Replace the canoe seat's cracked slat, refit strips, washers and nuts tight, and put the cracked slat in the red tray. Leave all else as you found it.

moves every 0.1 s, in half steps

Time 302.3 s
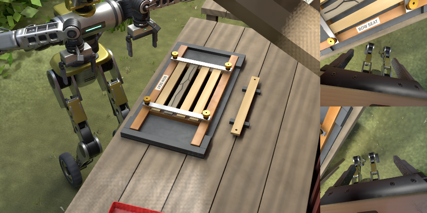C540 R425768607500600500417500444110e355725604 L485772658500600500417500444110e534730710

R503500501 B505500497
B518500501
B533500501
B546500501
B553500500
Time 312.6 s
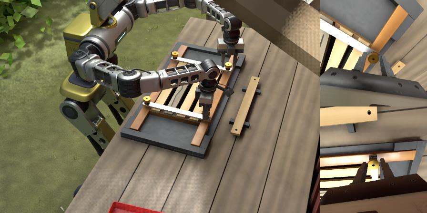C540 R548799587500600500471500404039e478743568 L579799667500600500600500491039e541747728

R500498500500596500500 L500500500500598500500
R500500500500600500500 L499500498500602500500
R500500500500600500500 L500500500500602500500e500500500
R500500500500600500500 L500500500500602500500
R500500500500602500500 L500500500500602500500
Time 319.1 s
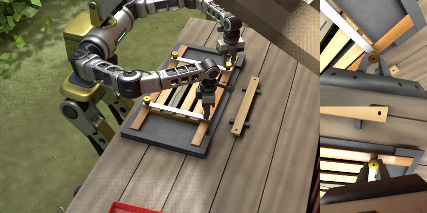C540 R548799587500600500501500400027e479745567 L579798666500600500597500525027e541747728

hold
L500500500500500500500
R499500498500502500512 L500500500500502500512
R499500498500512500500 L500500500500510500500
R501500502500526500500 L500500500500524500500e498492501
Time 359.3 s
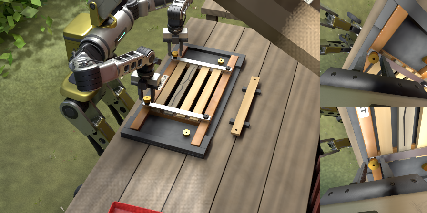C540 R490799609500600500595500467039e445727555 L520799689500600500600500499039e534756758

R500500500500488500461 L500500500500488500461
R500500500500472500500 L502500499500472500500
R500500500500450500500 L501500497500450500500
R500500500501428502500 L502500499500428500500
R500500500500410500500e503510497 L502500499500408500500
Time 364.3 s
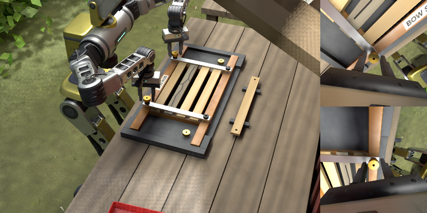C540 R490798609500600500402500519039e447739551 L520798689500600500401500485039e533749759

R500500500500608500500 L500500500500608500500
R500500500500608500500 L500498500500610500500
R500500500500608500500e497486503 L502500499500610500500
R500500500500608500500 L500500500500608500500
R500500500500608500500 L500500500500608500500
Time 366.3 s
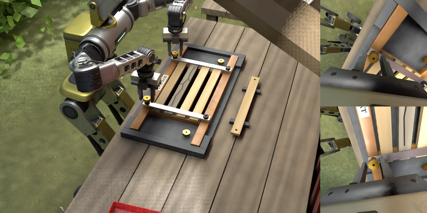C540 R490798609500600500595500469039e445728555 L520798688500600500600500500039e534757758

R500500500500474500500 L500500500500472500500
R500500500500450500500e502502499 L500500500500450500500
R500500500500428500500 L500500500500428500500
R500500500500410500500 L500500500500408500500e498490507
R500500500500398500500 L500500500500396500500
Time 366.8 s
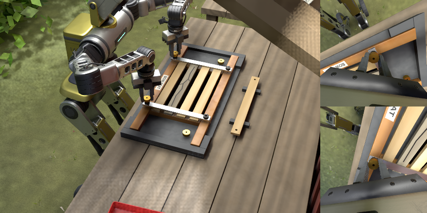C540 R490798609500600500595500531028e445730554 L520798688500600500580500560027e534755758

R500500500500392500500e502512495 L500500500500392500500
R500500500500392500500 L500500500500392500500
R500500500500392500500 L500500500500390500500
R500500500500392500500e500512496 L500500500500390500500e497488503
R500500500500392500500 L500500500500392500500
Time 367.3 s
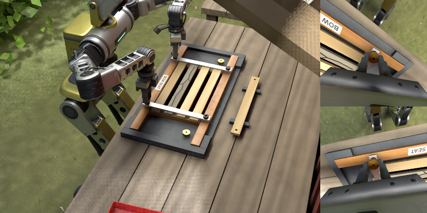C540 R490798609500600500522500598028e446733553 L520798689500600500488500599027e533753759

R500500500500392500500 L500500500500392500500
R500500500500392500500e503510497 L500500500500390500500
R500500500500390500500 L500500500500390500500
R500500500500390500500 L500500500500392500500e496484501
R500500500500392500500 L500500500500392500500
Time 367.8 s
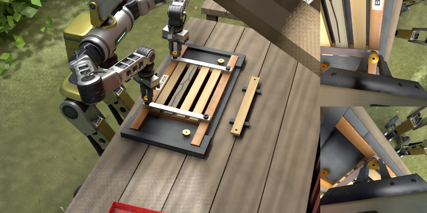C540 R490798609500600500427500568028e447737552 L520798689500600500409500541027e533750759

R500500500500392500500e501508497 L499500498500390500500
R499500498500392500500 L499500498500390500500
R499500498500392500500 L500500500500390500500
R500500500500392500500e504510499 L500500500500392500500
R500500500500392500500 L500500500500392500500
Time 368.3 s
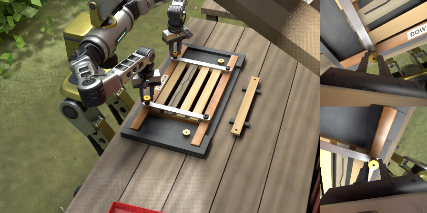C540 R490798609500600500404500473028e447740551 L520798689500600500419500442027e532748760

R500500500500392500500e502506499 L502500499500390500500
R500500500500392500500 L502500499500390500500
R500500500500392500500 L502500499500390500500e496484501
R500500500500392500500 L502500499500390500500
R500500500500392500500e502506499 L502500499500392500500
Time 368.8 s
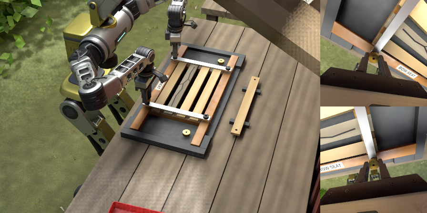C540 R490798609500600500474500404028e448743550 L520798689500600500510500400027e531745760

R500500500500392500500 L502500499500392500500
R500500500500392500500 L502500499500390500500
R500500500500392500500e502508499 L500500500500390500500
R500500500500398500500 L500500500500398500500e496486500
R500500500500436500500 L500500500500438500500
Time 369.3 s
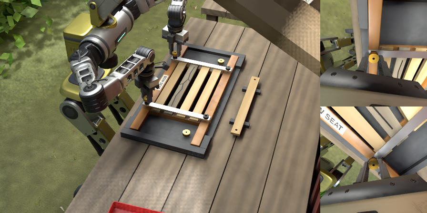C540 R490798609500600500564500423028e448745550 L520798688500600500587500452027e531742760

L500500500500478500500
hold
hold
R500500500500512500511 L500500500500512500512
R500500500500526500500 L500500500500528500500
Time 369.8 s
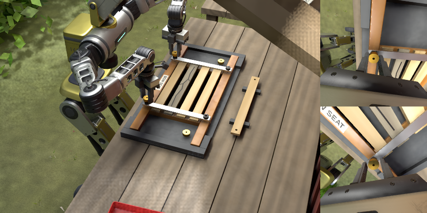C540 R490798609500600500562500422039e448745550 L520798688500600500586500450039e531742760

R500500500500548500500 L500500500500550500500
R500500500500572500500 L500500500500572500500
R500500500500592500500e500486504 L500500500500592500500
R500500500500602500500 L501500502500602500500
R500500500500606500500 L501500502500606500500e500504500
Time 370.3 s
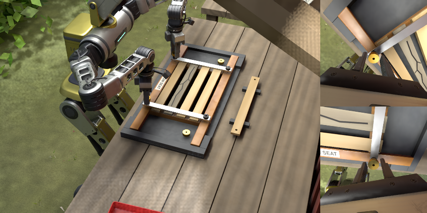C540 R490798609500600500488500401039e448743550 L520798689500600500525500403039e531745760

R500500500500608500500 L500500500500608500500
R500500500500608500500e499488503 L499500498500610500500
R500500500500608500500 L500500500500610500500
R500500500500608500500 L500500500500608500500
R500500500500608500500e496488501 L500500500500608500500
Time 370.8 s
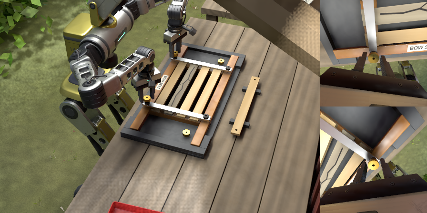C540 R490798609500600500409500459039e448741551 L520798689500600500429500430039e532747760

R500500500500608500500 L500500500502608499500
R500500500500608500500 L500500500502608499500e503504497
R500500500500608500500 L500502500500608500500
R500500500500610500500e497486503 L500500500500608500500
R500500500500608500500 L500500500500608500500
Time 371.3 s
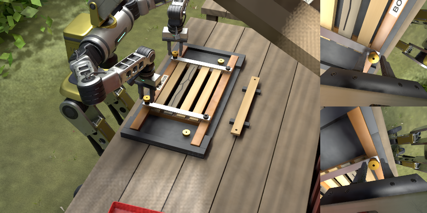C540 R490798609500600500418500558039e447738551 L520798689500600500403500525039e532749759

R500500500500608500500 L500500500500608500500
R500500500500608500500e497486503 L502500499500608500500e502506499
R500500500500608500500 L500500500500610500500
R500500500499608498500 L500500500500610500500
R500500500500608500500e498486507 L500500500500608500500
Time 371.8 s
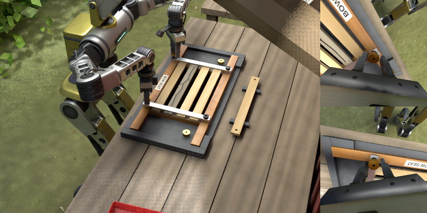C540 R490798609500600500507500600039e446735552 L520798689500600500472500596039e533752759

R500500500500608500500 L500500500500608500500
R500498500500608500500 L500500500500608500500e501502502
R500500500500608500500 L500500500500608500500
R500500500500608500500 L500500500500608500500
R500500500500608500500e497482508 L500500500500608500500
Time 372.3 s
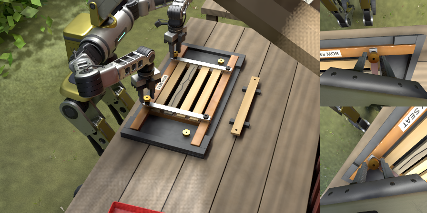C540 R490798609500600500589500545039e445732553 L520798689500600500568500573039e534754759

R500500500500608500500 L500500500500608500500
R500500500500608500500 L500500500500608500500
R500500500500600500500 L500500500500600500500e501504502
R500500500500562500500 L500500500500562500500
R500500500500522500500 L500500500500522500500
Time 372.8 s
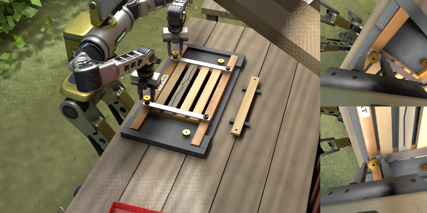C540 R490798609500600500595500468039e445728555 L520798689500600500600500503039e534756758

R500500500
hold
R500500500500498500461 L500500500500498500461
R500500500500488500500 L500500500500490500500
R500500500500474500500 L500500500500478500500
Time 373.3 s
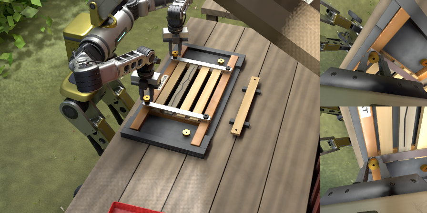C540 R490798609500600500596500473029e445728555 L520798689500600500600500508029e534756758

R500500500500452500500 L502500499500456500500
R500500500500430500500e502504499 L502500499500436500500
R500498500500412500500 L500500500500420500500
R500498500500400500500 L500498500500410500500
R500498500500396500500 L500498500500406500500e498488505
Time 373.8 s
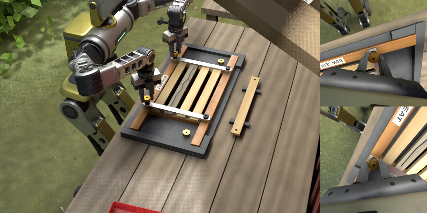C540 R490798609500600500588500548029e445731554 L520798689500600500572500570029e534755758

R500498500500396500500 L500498500500404500500
R500498500500396500500e501508497 L500498500500404500500
R500498500500394500500 L500498500500406500500
R500498500500394500500 L500498500500406500500
R498496501500394500500 L500498500500404500500
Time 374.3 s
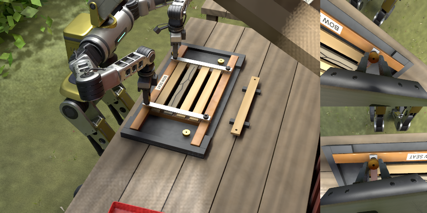C540 R490798609500600500507500600029e446734552 L520798689500600500489500599029e533753759

R500496500500394500500e501506497 L500496500500404500500e498486501
R500496500500396500500 L500496500500404500500
R500496500500396500500 L500496500500406500500
R500496500500394500500 L500498500500406500500
R499496498499394498500e499506498 L500496500500404500500e496486500
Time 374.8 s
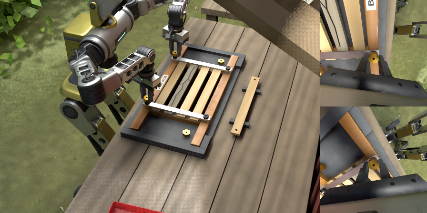C540 R490798609500600500419500559029e447738551 L520798689500600500415500552029e533751759

R499496498499394498500 L500496500500404500500
R498496501500394500500 L500496500500406500500
R500496500500396500500e502506499 L500496500500406500500
R499498498500396500500 L500498500500404500500
R500500500500394500500 L500500500500404500500e497486497
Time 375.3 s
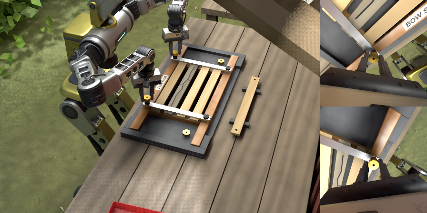C540 R490797609500600500407500464029e447740551 L520797689500600500406500465029e532748760

R498500501500394500500 L500500500500406500500
R500498500500396500500 L500500500500406500500
R500498500500396500500e502504499 L500500500500404500500
R500500500500402500500 L500498500500412500500
R500500500500438500500 L500498500500446500500
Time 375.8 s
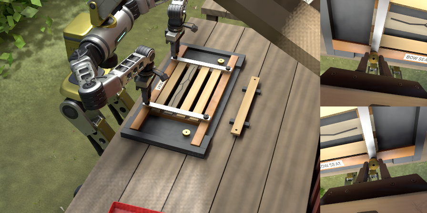C540 R490797609500600500474500403029e448742550 L520797689500600500464500407029e532746760

R500500500
hold
L500500500500500500500
hold
R500498500 L502498499
R502486493 L506486504
R503476480 L515474511
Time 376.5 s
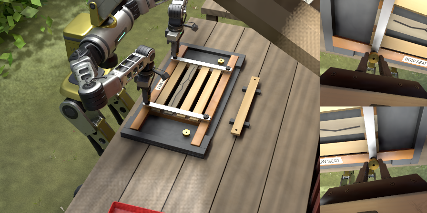C540 R490796608500600500477500403029e447743550 L521796689500600500467500406029e531745760

R511482449500506500500 L542480531
R518498418500512500500 L568498549500502500500
R520528407500516500500 L576528554500504500500
R518554412498516501500 L569556551502504499500
R512566442498512501500 L545568534e483526528
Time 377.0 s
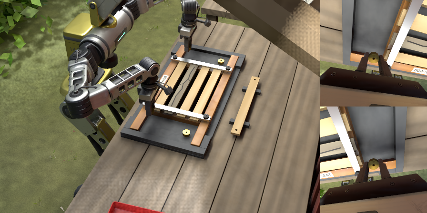C540 R494800588500600501467501406029e435749547 L537800701500600500465500406029e525751771

R505566474497508499500 L521566516500502500500e493518509
R501550491e496508500 L508548505
R499530498 L503528501
L500512500
hold
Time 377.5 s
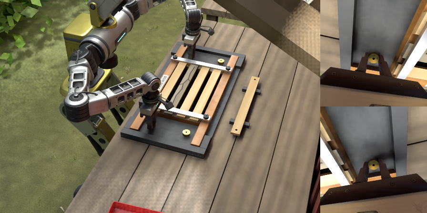C540 R495811585500600500464500407029e434752546 L540811703500600500464500407029e524755773

R500500500
hold
R500500500500500500511 L497500499500500500511
hold
L500500500
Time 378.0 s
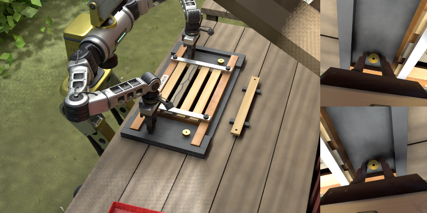C540 R495811585500600500464500407040e434752546 L540811703500600500464500407040e524755773

hold
L500498500
R500490500 L500488500
R501474502 L500476500
R500456506 L497458497
R497444516 L488444490
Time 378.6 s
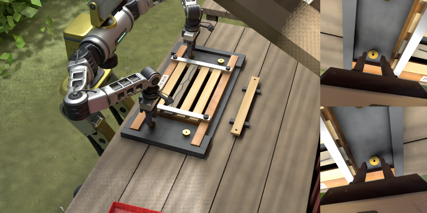C540 R495804586500600500464500407040e434751546 L539804702500600500464500407040e524753773

R490440542 L465440475
R485446572 L441444458
R482468588 L426466447e529466453
R481494591 L426494447e531472446
R486520565503500501500 L447522462
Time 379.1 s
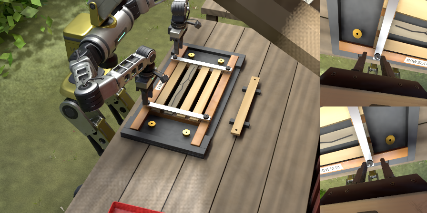C540 R490796606500600499464499407040e445743549 L523796690500600500464500407040e530745763

R494534534 L471536479
R499534513 L488534492
R500524504 L497524497
R499512503 L500512500
R500504500
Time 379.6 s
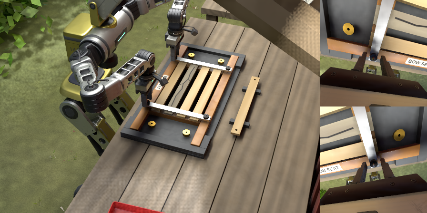C540 R490802609500600500464500407040e449745550 L520802688500600500464500407040e532748759

L500500500
hold
R500500500500500500460 L500500500500500500460
hold
hold
hold
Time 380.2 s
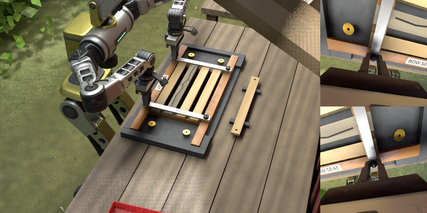C540 R490802609500600500464500407021e449745550 L520802688500600500464500407021e532748760

R500498500 L500498500
R500488500 L500488500
R502476499 L500476500
R503470497 L503470501
R505468490 L510470503
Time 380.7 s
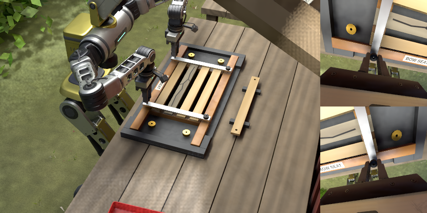C540 R490797609500600500464500407021e448743550 L520797689500600500464500407021e532746760

R519476465e480492497 L537476512
R535486440 L566486522
R547500420 L588500529
R551516410 L598514533e488516524
R549540415 L595538530e492518518
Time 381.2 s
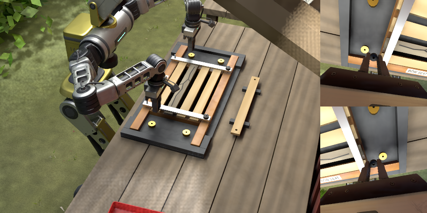C540 R501797590499600501464501407021e442745548 L542796696499600500464499407021e529748766

R541558429 L580558525e497522510
R525564454 L551564517
R511560479 L524560508
R504544494 L507544502
R502526499 L500526500499500498500
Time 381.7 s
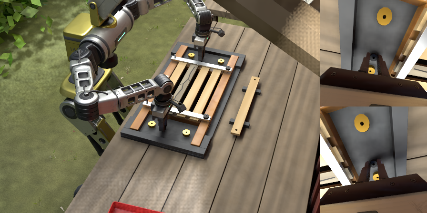C540 R506811581500600500464500407021e442751547 L551811699500600500464500407021e528754767

R499512503 L500512500
hold
R500500500
hold
R500500500500500500519 L497500499500500500519
hold
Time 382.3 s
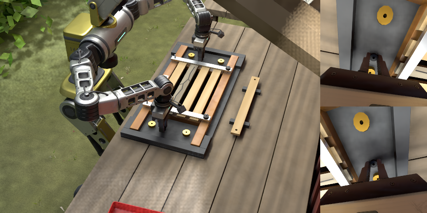C540 R506812581500600500464500407021e442752547 L551812699500600500464500407035e528755767

L500500500
hold
hold
hold
R500498500 L500498500
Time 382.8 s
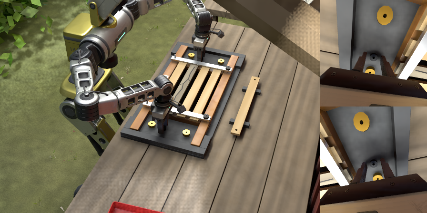C540 R506812581500600500464500407040e442752547 L551812699500600500464500407040e528755767

R500486500 L500488500
R502472499 L501472497
R509454501 L506454493
R523440504 L515440484
R554438507e549468518 L536438459
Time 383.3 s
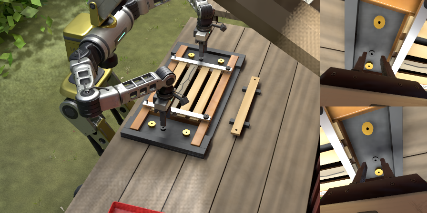C540 R510801582500600500464500407040e444749548 L554801696500600500464500407040e529751765

R587448510e578466530 L556446434e538468426
R606466513e594474539 L569466418e539472406
R613484515e598486549 L574484412
R613498515e596496556 L574500412
R606508515 L569510418
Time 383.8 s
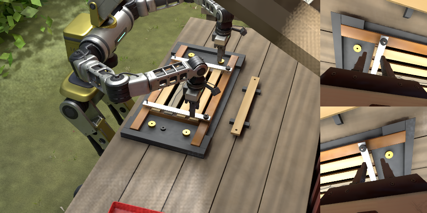C540 R539794585499600500464500407040e469743560 L573794673499600500464500407040e539746740

R579524511 L550526440
R547538506 L530538465
R520536501 L514536486
R504526500 L505526496
R500514500 L500514500
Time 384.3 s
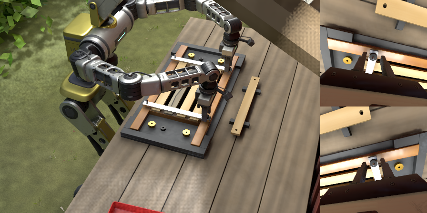C540 R548802587500600500464500407040e479747567 L578802666500600500464500407040e541750728

hold
hold
hold
R500500500500500500460 L500500500500500500460
hold
hold
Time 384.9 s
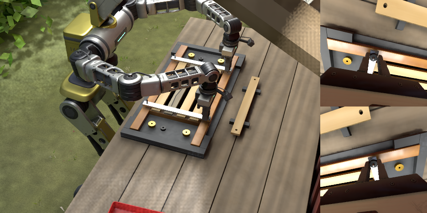C540 R548802587500600500464500407021e479747567 L578802666500600500464500407021e541750728

hold
R500494500 L500494500
R500482500 L500482500
R498472501 L501472502
R496468500 L498468505
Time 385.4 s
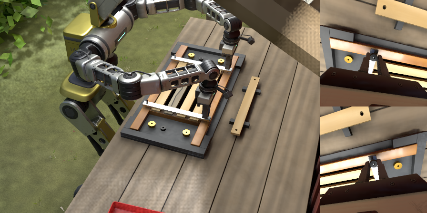C540 R548799587500600500464500407021e479746567 L579799666500600500464500407021e541749728

R478470493 L488472519
R449478483 L473480547
R424492473 L459490571e485490585
R404506468 L450504588
R402526469e409510447 L448526588
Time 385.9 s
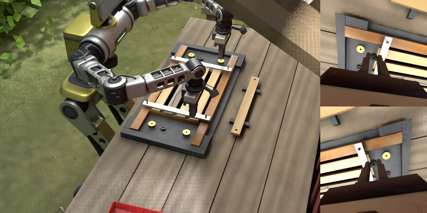C540 R532795581500600500464500407021e464745557 L570795681501600500464500407021e538747745

R412548471e417520457 L454550582
R435562480e437524470 L465564560
R463564488 L480564533
R485552495 L494552513
R497536499 L499534503
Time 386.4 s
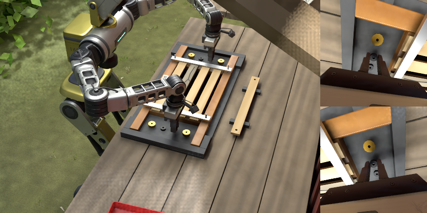C540 R517809577500600500464500407021e451750550 L562810694500600500464500407021e533753760

R500520500 L500518500
L500508500
hold
hold
R500500500500500500521 L500500500500500500521
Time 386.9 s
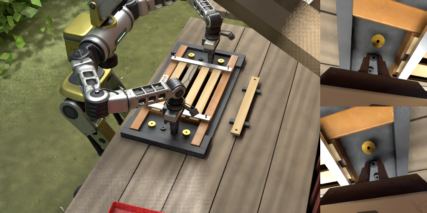C540 R517812577500600500464500407021e451751550 L562812694500600500464500407021e533754760

hold
hold
hold
R500498500 L500496500
R500488500 L500486500
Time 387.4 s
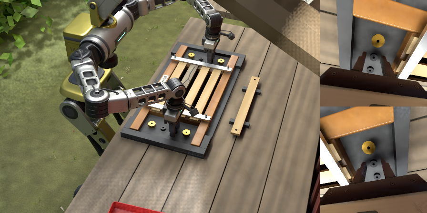C540 R517812577500600500464500407042e451751550 L562811694500600500464500407042e533754760

R501472502 L499474498
R502454512 L492456490
R502444529 L483442477
R504452562 L462450450
R506470590 L445470429e519476450
